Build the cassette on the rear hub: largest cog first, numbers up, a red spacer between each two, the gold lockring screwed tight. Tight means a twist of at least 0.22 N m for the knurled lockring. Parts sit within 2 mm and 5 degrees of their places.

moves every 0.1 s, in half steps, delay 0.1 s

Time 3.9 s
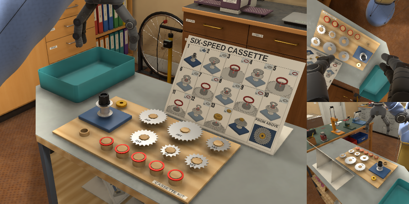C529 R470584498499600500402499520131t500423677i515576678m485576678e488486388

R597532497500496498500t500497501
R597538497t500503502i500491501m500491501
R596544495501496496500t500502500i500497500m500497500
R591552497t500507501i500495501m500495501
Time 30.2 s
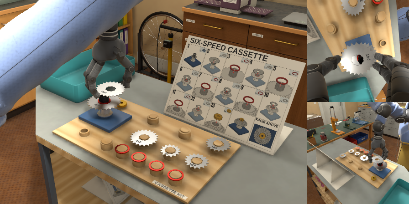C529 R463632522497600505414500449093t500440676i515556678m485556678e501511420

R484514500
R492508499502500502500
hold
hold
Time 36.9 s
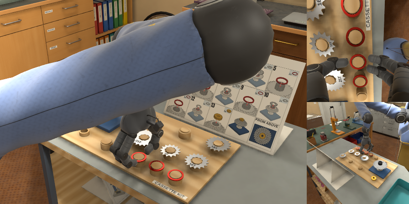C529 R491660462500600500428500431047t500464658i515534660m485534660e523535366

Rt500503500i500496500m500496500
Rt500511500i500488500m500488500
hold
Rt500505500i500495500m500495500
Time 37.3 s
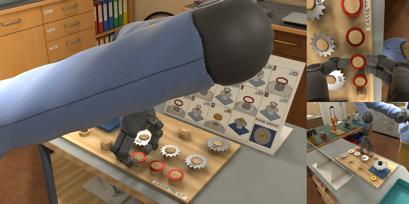C529 R491660462500600500428500431034t500471659i515527660m485528660e523535366

Rt500499499i500500499m500500499
Rt500501498i500499498m500499498
R498500498m500498499
Rt500503499i500498500
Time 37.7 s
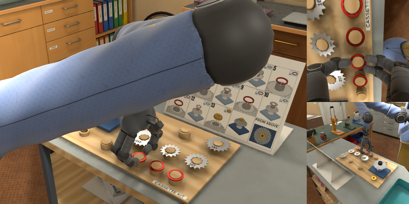C529 R491660462500600500428500431033t500471658i515526659m485527659e523535366

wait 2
R496492499
R496486499
R496472501502500500500
R495458505
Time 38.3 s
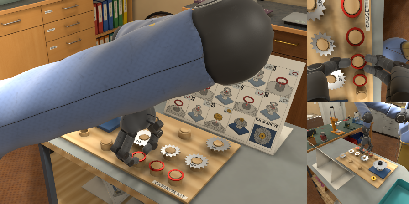C529 R491658462500600500428500431033t500471658i515526660m485527660e522535365

R485440524502498502500
R474430545502500502500
R463436565502500502500
R457444579
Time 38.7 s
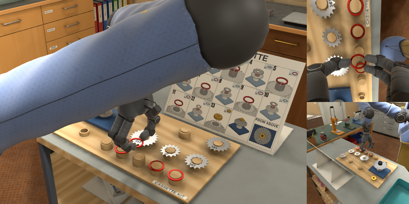C529 R488647467499600502428500431033t500471658i515526660m485527660e519527367

R454454586502500502500
R451462592504500503500
R450472594
R449478594504500503500
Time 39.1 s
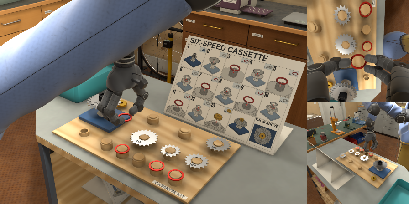C529 R478637485498600502428500431033t500471658i515526660m485527660e511513385

R448482596
R449488594506500503500
R451496590
R457502579504500503500
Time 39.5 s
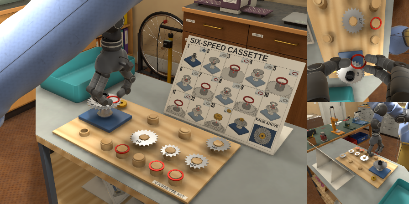C529 R467634506497600503428500431033t500471658i515526660m485527660e502506406

R465508566504500503500e490514559
R473512551506500503500e508532544
R484514530e520538527
R494512513e520534513
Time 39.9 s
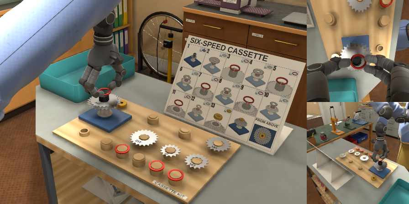C529 R459636521496600505428500430033t500471658i515526660m485527660e498507421

Re516524504
R496500499
hold
hold
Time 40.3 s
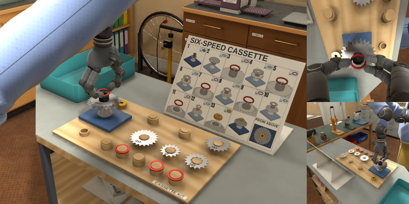C529 R459638523495600506428501430033t500471658i515526660m485527660e500511423

R500502498
R501508496502500502500
R499508496
R498504498
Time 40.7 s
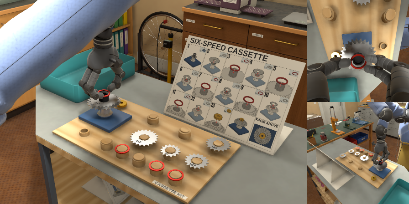C529 R459639523495600506428500430033t500471658i515526660m485527660e501512422

R496500501498500500500
R494498501498500498500
R496500501497500495500
R496500499493500493500
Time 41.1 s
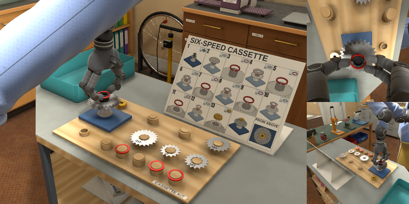C529 R459640523495600505428500430033t500471658i515526660m485527660e500512423

R496500499
hold
hold
R498498498498500498500e503512510
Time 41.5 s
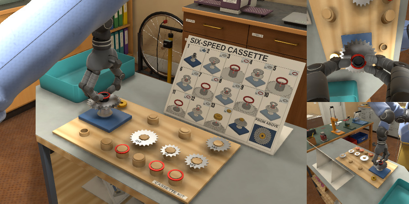C529 R459641523498600502428500431033t500471658i515526660m485527660e497510427

R498502498496500497500e504518517
R496506499e510524516
R498508500e515528510
R498508498e511522508
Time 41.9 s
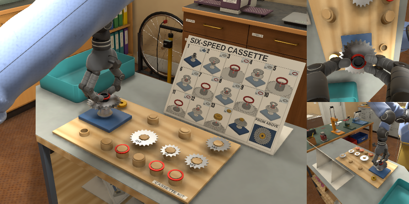C529 R459642523499600500428499430033t500471658i515526660m485527660e498513429

R496508497e505516509
R496504497
R498504498t500502499
Rt500501500i500499500m500499500
